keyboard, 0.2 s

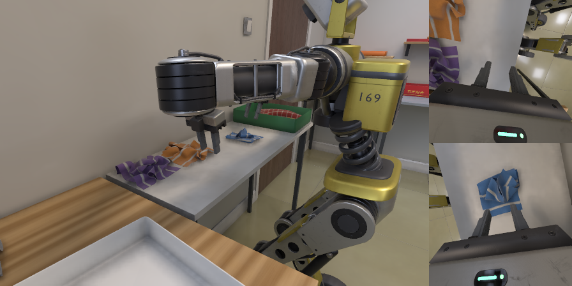R 174 315 1196, -28 88 -37, -79 0 61, 43. L -11 290 732, 15 97 19, 79 0 -61, 40. Base. Camera 413, 0 35 94, 100 -1 0

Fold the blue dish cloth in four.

R> a6 r2 s7 i6 l4
